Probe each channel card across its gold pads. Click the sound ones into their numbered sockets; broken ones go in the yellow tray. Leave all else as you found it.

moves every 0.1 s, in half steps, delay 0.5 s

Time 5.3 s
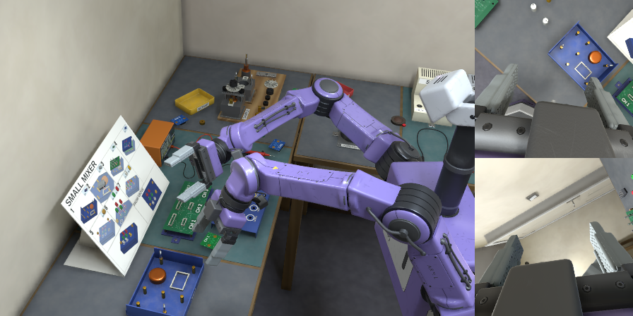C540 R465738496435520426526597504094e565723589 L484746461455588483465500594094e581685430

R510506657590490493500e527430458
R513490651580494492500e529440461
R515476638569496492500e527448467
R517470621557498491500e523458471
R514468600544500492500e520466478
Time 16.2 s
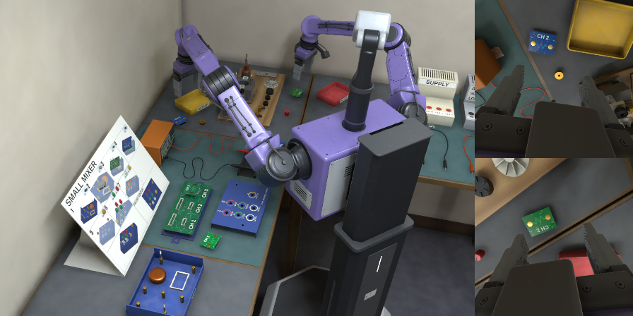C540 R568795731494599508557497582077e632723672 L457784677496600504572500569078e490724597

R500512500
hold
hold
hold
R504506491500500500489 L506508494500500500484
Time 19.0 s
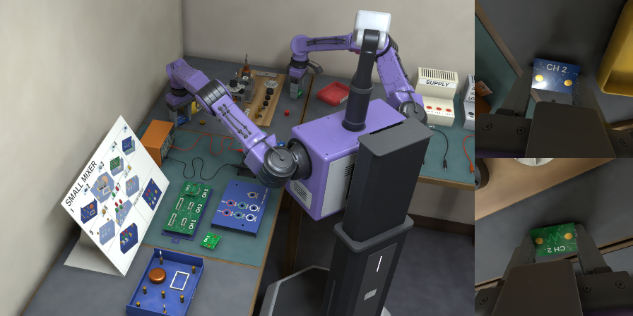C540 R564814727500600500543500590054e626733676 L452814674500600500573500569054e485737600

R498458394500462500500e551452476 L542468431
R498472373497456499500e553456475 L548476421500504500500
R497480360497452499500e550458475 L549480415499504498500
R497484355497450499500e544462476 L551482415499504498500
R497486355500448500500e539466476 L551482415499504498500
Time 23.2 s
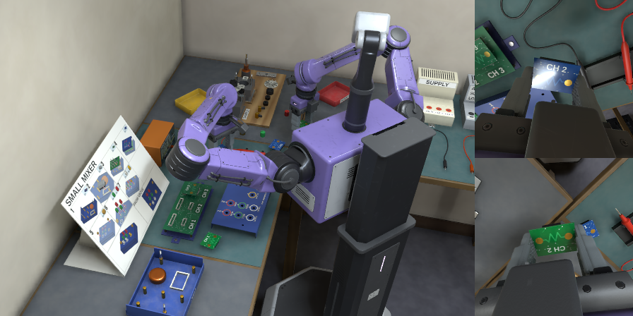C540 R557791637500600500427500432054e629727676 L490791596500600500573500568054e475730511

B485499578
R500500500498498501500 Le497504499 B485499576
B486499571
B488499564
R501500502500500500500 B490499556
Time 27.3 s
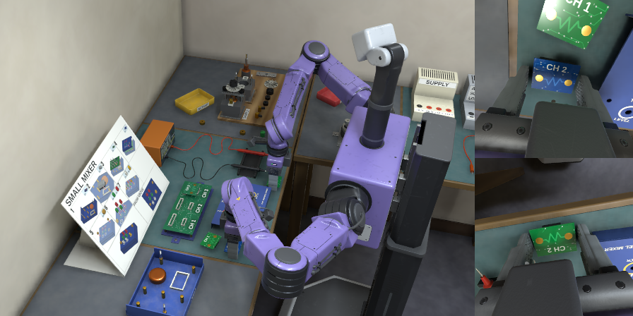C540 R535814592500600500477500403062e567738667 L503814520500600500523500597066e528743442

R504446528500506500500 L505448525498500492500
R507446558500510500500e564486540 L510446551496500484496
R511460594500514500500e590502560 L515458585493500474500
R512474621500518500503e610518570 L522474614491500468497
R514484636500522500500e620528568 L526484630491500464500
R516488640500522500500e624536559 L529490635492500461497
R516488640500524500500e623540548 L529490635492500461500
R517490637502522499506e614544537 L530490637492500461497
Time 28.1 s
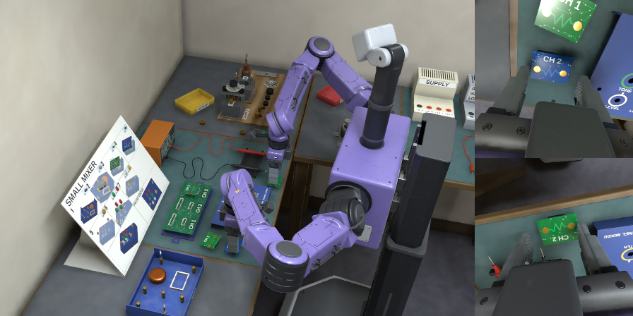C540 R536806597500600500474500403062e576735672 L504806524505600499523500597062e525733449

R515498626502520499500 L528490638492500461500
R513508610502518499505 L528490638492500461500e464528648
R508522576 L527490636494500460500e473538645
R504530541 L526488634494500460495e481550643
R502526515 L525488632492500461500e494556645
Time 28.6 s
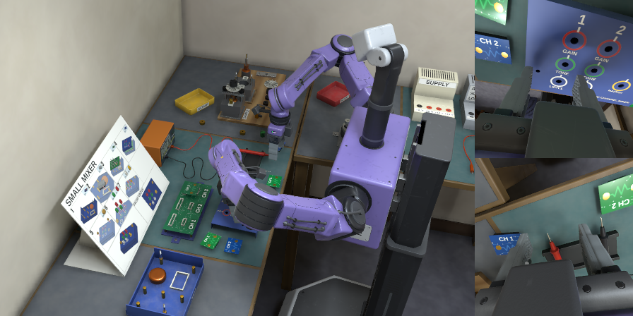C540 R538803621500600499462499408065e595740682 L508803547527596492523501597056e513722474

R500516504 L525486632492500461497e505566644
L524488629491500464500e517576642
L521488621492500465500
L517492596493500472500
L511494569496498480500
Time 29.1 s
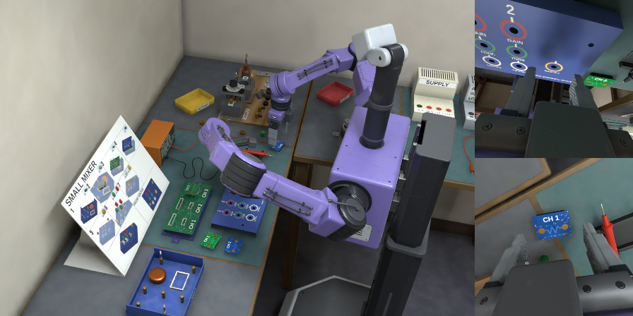C540 R540805640500600499452499412076e611747686 L514801574552585487523501597048e505727505

L505496538499498489500
hold
hold
hold
hold
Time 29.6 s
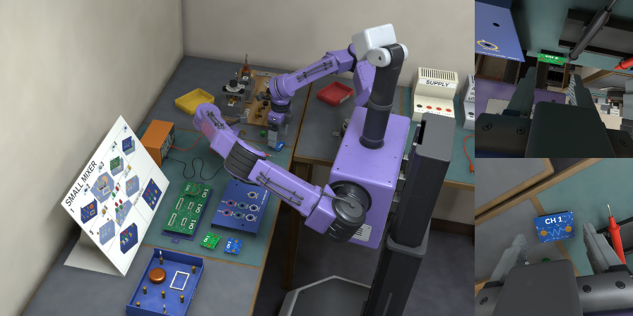C540 R540807641500600500452500412076e611748686 L518798601572567482524501597045e510743536

R501512497500500500489 L499520498500500500488
R502524495 L499540498500500500485
R502534495 L499556498
R501534497 L500560500
R499528498 L500552500
R500520500 L500540500
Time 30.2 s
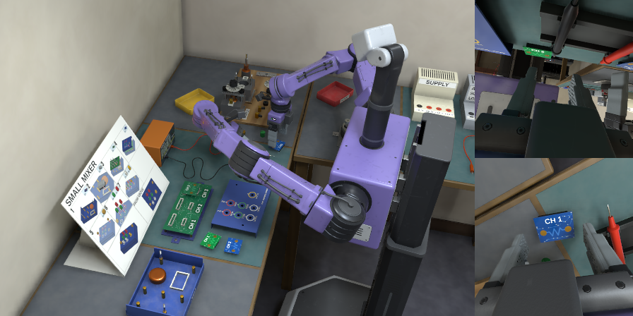C540 R540807641500600500452500412076e611748686 L519798604574564482523500597045e511745539

R500512500 L500522500
R500506500
L500504500
hold
hold
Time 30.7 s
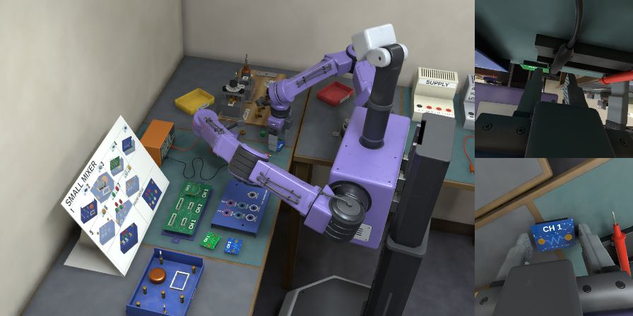C540 R540813640500600500452500412065e610750686 L519808604574564482523500597030e510750540

hold
R500500500500500500478 L499500498500500500470
hold
hold
hold
hold
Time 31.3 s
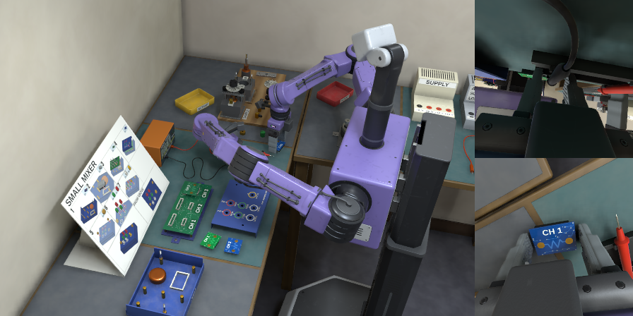C540 R540814640500600500452500412065e610750686 L519810604574564482523500597030e510751540

hold
R500478500 L500490500
R500458500500502500500 L500478500
R499446498500510500500 L502456499
R501452497500522500500 L503442498501498502500
R501468497500546500500 L506442494503494505500e491452471
R500484500500572500500 L508454489504488511500e485442453
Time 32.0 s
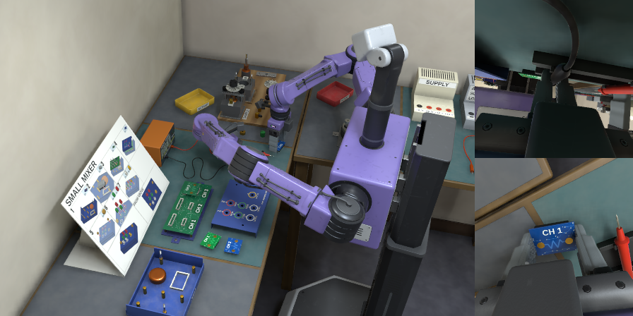C540 R540814640500600500452500412054e610750686 L518810604574564482523500597010e510751540

R500494500500602500500 L509472483505482518500e481438437
R500498500500622500500 L511486478506480524500
R502498499500636500500 L511496475508478527500
R502498499500642500500e501486497 L511498475509476529500
R500500500500644500500 L511500475509476529500
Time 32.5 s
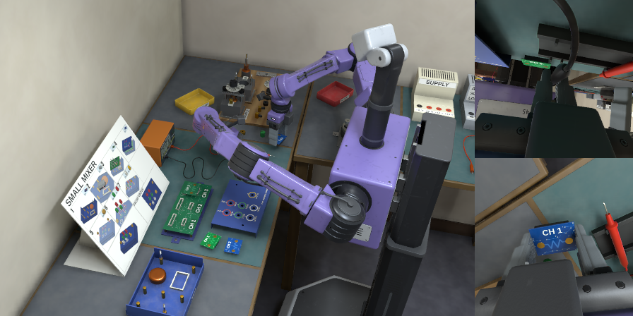C540 R540805640500600500439500421054e611747686 L519801604573566484521500598010e509743536

R500500500500644500500 L510500474508476527500
R500500500500644500500 L510500474508476527500
R500500500500642500500e500484496 L511498475510474526500
R500500500500630500500 L511498475508474527500
R499500498500614500500 L510498474508474527500
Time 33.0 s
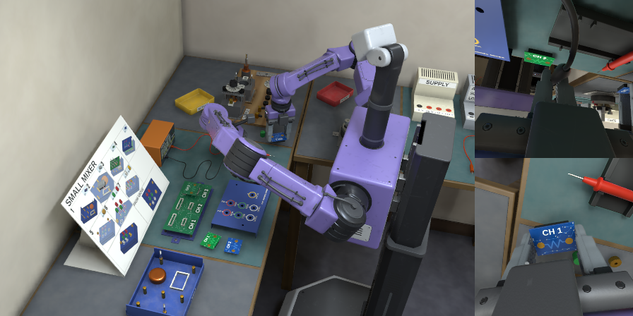C540 R540805640500600500400500495054e611744685 L521799599563578497507498600010e508730522

R500498496498590501500 L510498474508476527500
R500498491498570501500 L510498474508476527500
R502500474500556500500 L510496474508476527500
R501500452500550500500e469470490 L510496474508476527500e550444463
R501500424500550500500e451458482 L510496472509476529500e558444468
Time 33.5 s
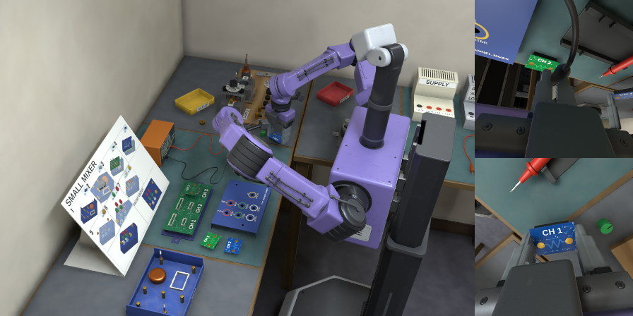C540 R540805640500600500439499579054e611740684 L524799594546588512490492599010e512718510

R499498404500550500500e436448471 L509496470509476529500e565444473
R500498393498550501500 L509496470508476527500e574442482
R501500390498548501500 L510496472507476528500e584442490
R500510402497544499500 L510496472507476528500
R500520418497536499500 L510496472507476528500
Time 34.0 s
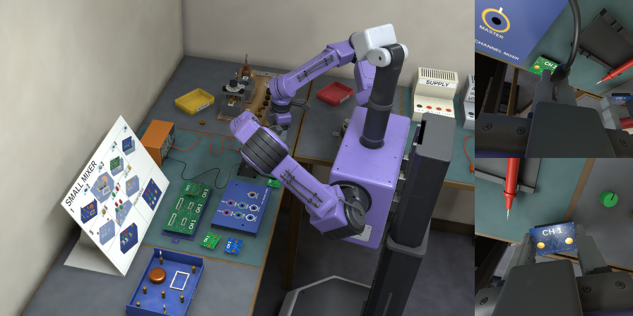C540 R540805636500600500482500598054e607735682 L526799589525594523476483596010e521706502

R498536446497524499500 L508494473507476526500
R498546471 L508494477508480523500e593464503
R499544489 L506496483505484518500e564478501
R499534498 L505498488504490511500e537488496
L502500492501494506500e514496497
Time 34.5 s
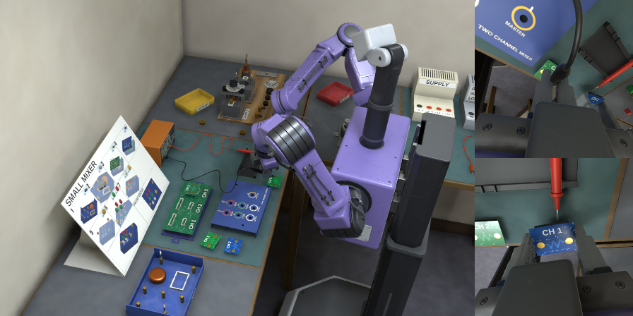C540 R540806616500600501515499599054e592723674 L528798584501595530465472589010e538695500

R499508498
hold
hold
R500500500
hold
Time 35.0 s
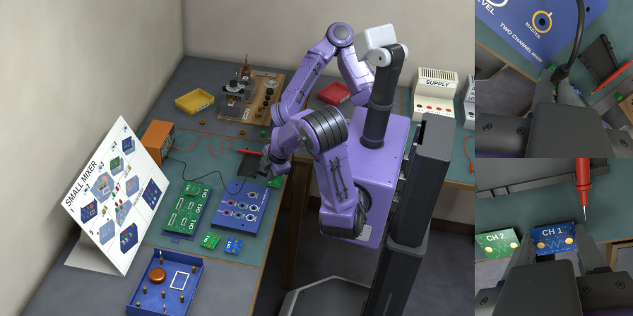C540 R540813611500600500523500597054e586724672 L529797580484593533459463583010e551690500

R500500500500500500510
R500500500500500500508
hold
hold
hold
hold
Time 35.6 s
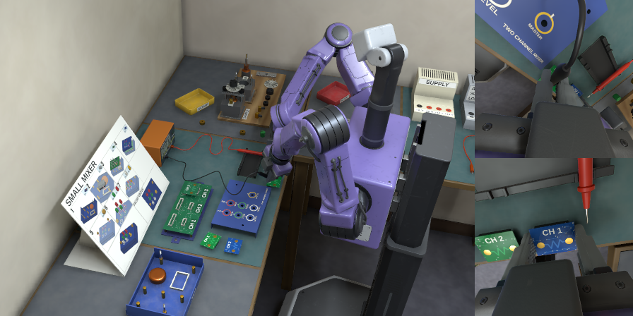C540 R540814610500600500523500597054e586724671 L529797579484593533459463583010e551690500

R500486500
R498468501
R497444502501500497500e523484501
R496430505499500494497e524484498
R490438510496500481500e507490496
R482456517492500470500
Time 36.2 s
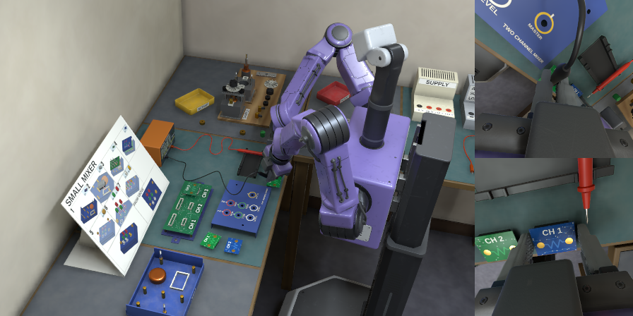C540 R540814610500600500523500597062e586724671 L529797579484593533459463583010e551690500

R476476523489500460500
R472488527489500456495 L498500501
R470492528488500454500
R470494528489500451497
R468494529489500451500e431520470
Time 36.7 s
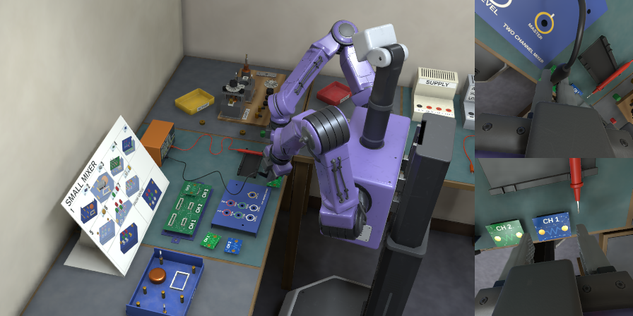C540 R539802612508600498523500597059e589721671 L529797579483593533459463583010e551690500

R468494529489500451497
R468492529487502452500
R467492527487500452497
R469490526488500454500
R470490524490500457500
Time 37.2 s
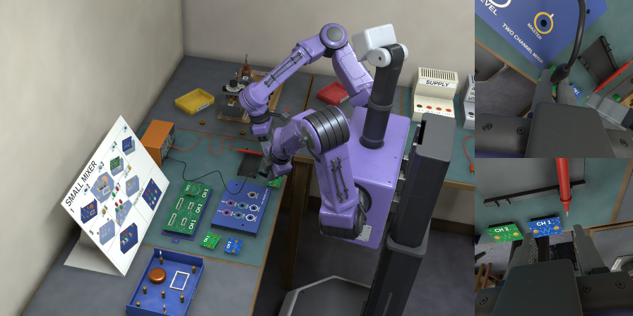C540 R533800617536593492523500597051e580722667 L529797579483593533459463583010e551690500

R475492521492500465500
R481494515494500476500
hold
R496498505499500494500
hold
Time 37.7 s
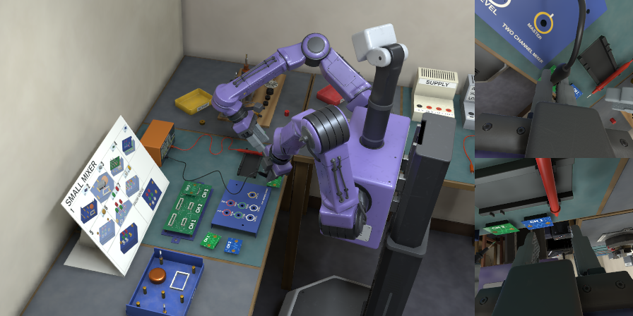C540 R527799622565575484523500597045e566727659 L529797579483593533459463583010e551690500

hold
hold
hold
R502520499500500500488
R501540497500500500484e492530511
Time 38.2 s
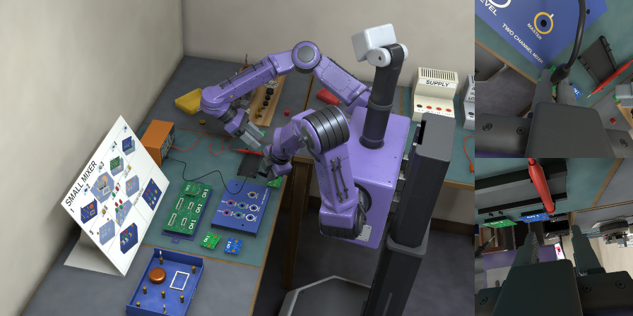C540 R523798625574564482524500597045e558730652 L529797579484593533459463583010e551690500

R501556497
R499558498
R500550500
R500538500
R500522500
hold
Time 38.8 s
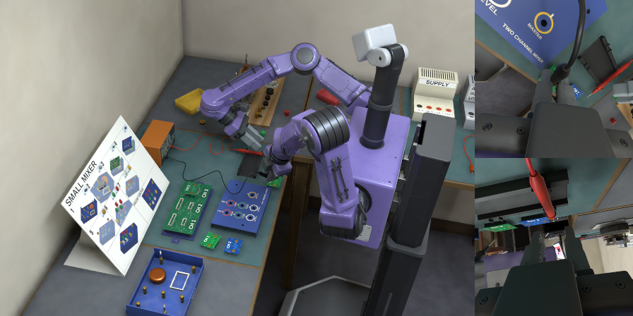C540 R524803625575564482523500597029e557734653 L529797579484593533459463583010e551690500

hold
hold
R500500500500500500470
hold
hold
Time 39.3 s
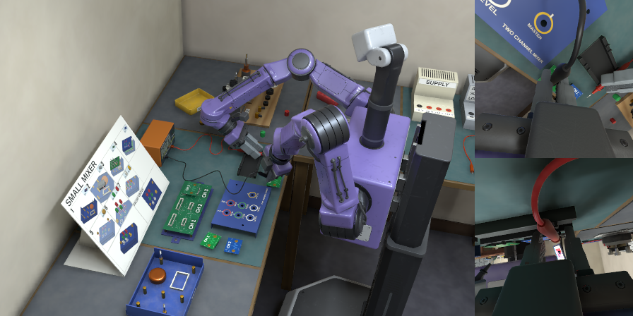C540 R524810625575564482524500597029e556738653 L529797579484593533459463583010e551690500

hold
hold
hold
R500484500
R500468500
R501446497500502504500
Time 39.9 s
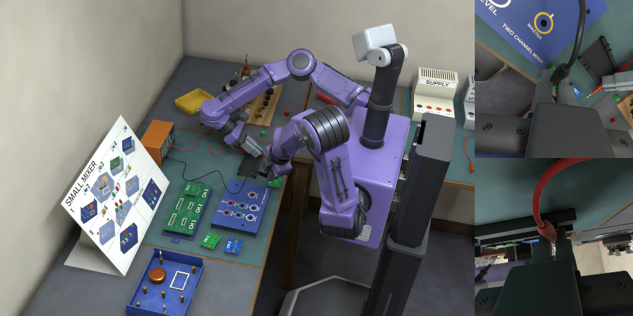C540 R523810625575564482524500597010e556738653 L529797579484593533459463583010e551690500

R504434491499502510500
R508444482498504522500e543458529
R510464474497506531500
R512484468497506540500
R512494464495508544500
R511496462494508547500
R510496460495508549500
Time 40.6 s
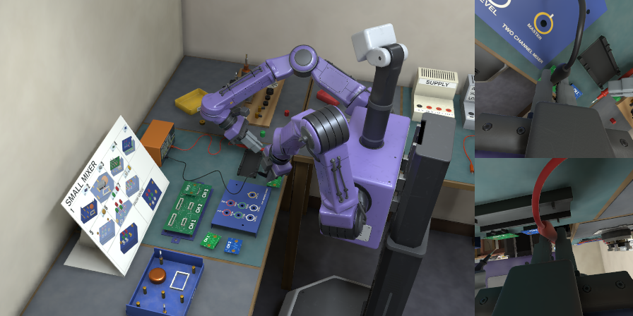C540 R524802624572567481524501597010e559731654 L529797579484593533459463583010e551690500

R510496460495508549500e570494548
R510496460495508549500e568498544
R511496462495508549500e567504543
R511494462497508548500
R510494460497508548500
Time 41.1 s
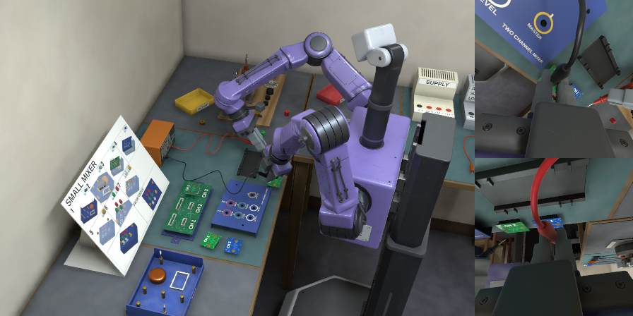C540 R526799618553582477527509596010e570727663 L529797579484593533459463583010e551690500

R510492460496508546500
R509492463496506546500
R508492466495506544500
R508492473496504534500
R506494478496504525500
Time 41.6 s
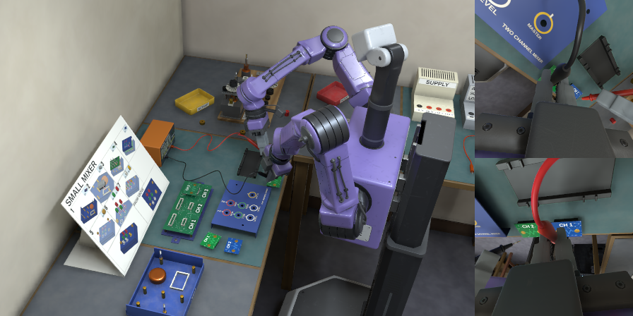C540 R528798610519594472527523594010e586726673 L529797579484593533459463583010e551690500

hold
hold
hold
hold
R500506500 L500506500
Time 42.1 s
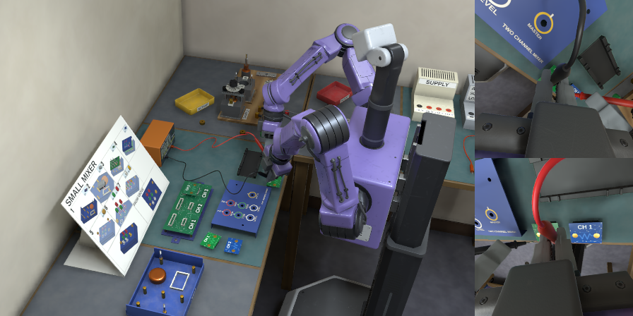C540 R530797603489594469523533592010e596727677 L529797579484593533459463583010e551690500

R500514500 L499514498
R500524500e490512503 L499524498
R500528500 L499528498
R500526500 L500524500
R500518500 L500516500
hold
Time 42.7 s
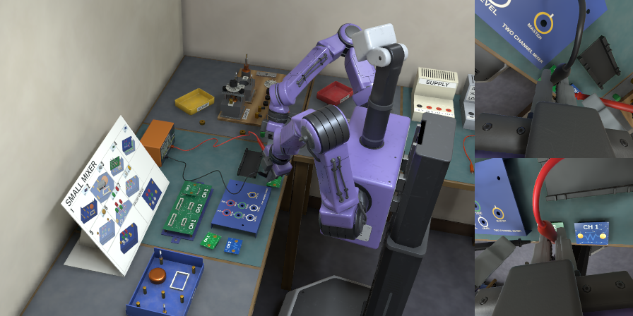C540 R530797602485594468522535591010e597727677 L529797579484593533459463583010e551690500

hold
hold
hold
hold
hold
